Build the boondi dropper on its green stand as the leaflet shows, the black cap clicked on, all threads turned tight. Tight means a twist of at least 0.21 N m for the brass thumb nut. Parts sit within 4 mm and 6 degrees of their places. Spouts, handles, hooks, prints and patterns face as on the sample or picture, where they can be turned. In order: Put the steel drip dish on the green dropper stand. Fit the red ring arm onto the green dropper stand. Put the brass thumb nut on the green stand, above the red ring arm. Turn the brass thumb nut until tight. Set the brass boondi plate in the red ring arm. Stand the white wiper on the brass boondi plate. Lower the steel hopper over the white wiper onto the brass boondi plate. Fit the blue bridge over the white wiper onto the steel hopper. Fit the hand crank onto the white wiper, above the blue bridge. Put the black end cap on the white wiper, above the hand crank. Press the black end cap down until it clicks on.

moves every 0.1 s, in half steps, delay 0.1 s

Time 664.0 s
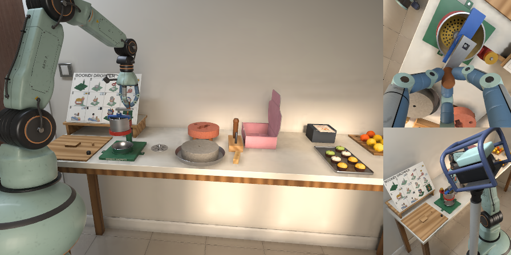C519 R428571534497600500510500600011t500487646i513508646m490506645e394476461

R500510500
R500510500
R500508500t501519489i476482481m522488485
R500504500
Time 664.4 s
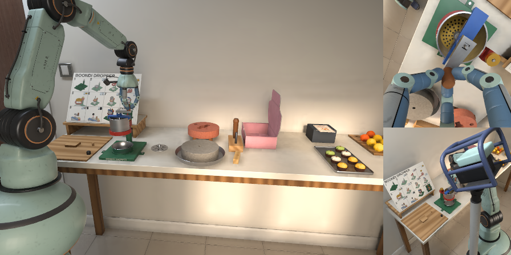C519 R427574534497600500510501600011t500487646i513508646m490506645e395476462

hold
hold
Rt501510495i487490492m511494493
Rt500499500i499500500m501500500
Rt500498500i502501500m498501500
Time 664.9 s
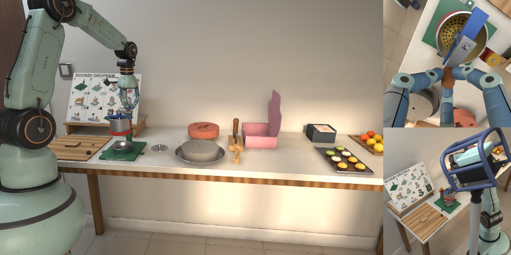C519 R428574534497600500510500600012t500486646i514508646m489506646e395476462

Rt500496500i503502500m497502500
Rt500493500i507504500m492505500
Rt500492500i507504500m491505500
Ri504502500m494504500
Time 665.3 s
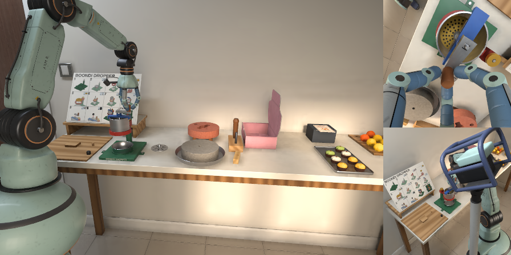C519 R427574534497600500510501600024t500480646i518511646m484509646e395476462

Rt500498500
R500488500t500498500i501500500m498501500
R500468500
R491448499501494498500
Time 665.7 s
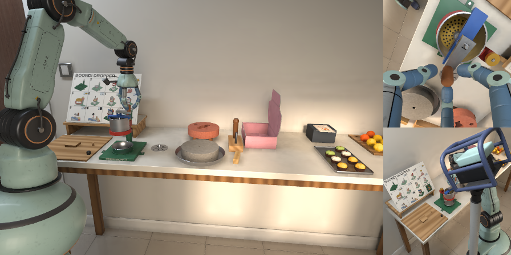C519 R427572534497600500510501600033t500476646i521512646m479512646e394476462

R474434496500488500500
R453450493500478500500
R439490493500470500500
R430524492500466500500
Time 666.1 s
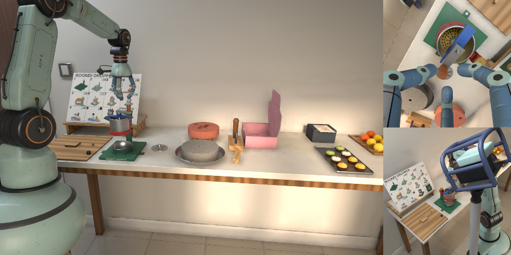C519 R420561533498600500498500600035t500475646i522513646m478512646e391473456

R425536491500464500500
R425540491501464498500
R425540491501464498500
R427540489500464500500
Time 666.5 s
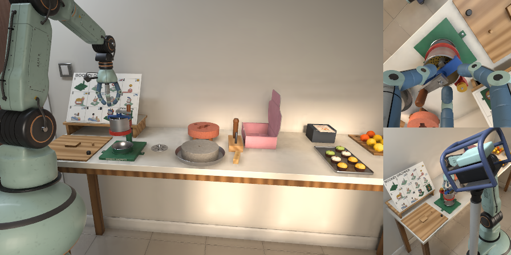C519 R404569531499600500471500596035t500475646i522513646m478512646e387472453

R428540490500464500500
R430544492502464501500
R427552492502466501500
R431566493500468500500
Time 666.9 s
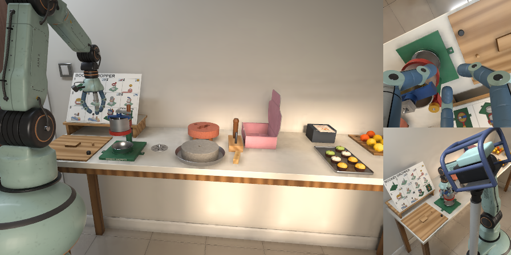C519 R388579529500600500446500584035t500475646i522513646m478512646e384472453

R440580494500472500500
R459592495500480500500
R475600497502488501500
R488602499502494501500
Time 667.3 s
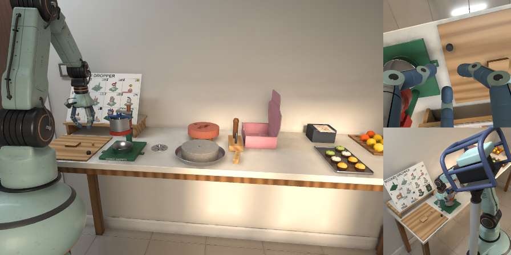C519 R377597528501600500432500573035t500475646i522513646m478512646e382475462

R497598500
R501584498
R503558500
R500536500
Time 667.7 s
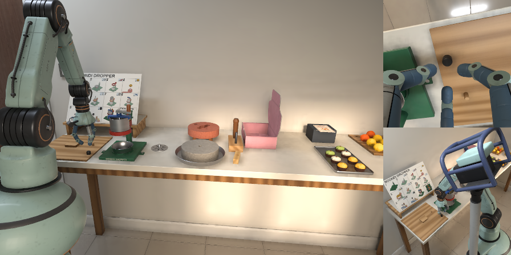C519 R376616528500600500431500572035t500475646i522513646m478512646e381482476

R500516500500500500500
hold
hold
R498516499
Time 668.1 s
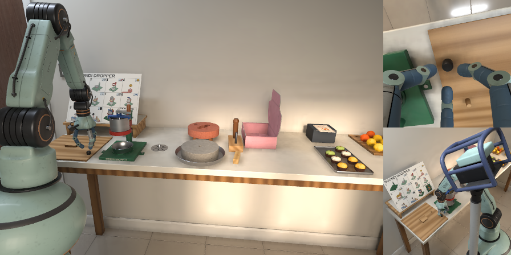C519 R376620528500600500431500572035t500475646i522513646m478512646e381484479

R497534498
R498538499
R500532500
R501518498
